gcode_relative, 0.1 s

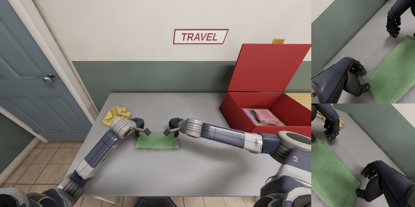R 475 -109 847, 3 0 -100, 97 25 3, 43, tips 15 18 124, 21 77 125, 4 76 125, -12 77 122, -27 79 109. L 475 96 847, 3 -1 -100, -97 24 -3, 33, tips 15 -23 124, 21 -71 126, 4 -71 126, -13 -71 121, -28 -73 109. Base. Head 0 42. Camera 117 0 1405, 74 0 -67, 0 -100 0

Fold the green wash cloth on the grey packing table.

T1 G91 G1 X1.0 Y0.0 Z10.2 A0.0 B0.1 C2.1 S45.8
T2 G91 G1 X2.5 Y4.8 Z12.2 A0.0 B-0.2 C0.0 S32.7
